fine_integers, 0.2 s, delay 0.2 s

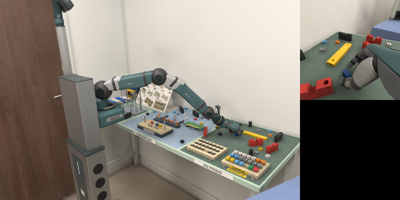R 637 -542 884, 63 4 -77, 7 -100 0, 20, tips 15 23 124, 16 71 126, 7 44 74. Base. Camera -576 -1165 1518, 62 73 -30, 75 -66 -6
63700,-54193,88414,-29349,-1067,-10536,2003,1499,2253,12420,1555,7139,12575,666,4373,7440,0,0,0

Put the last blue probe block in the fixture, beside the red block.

63688,-54196,88421,-29360,-1052,-10528,933,1510,2980,12424,1480,6323,12508,664,4371,7449,-14,0,1
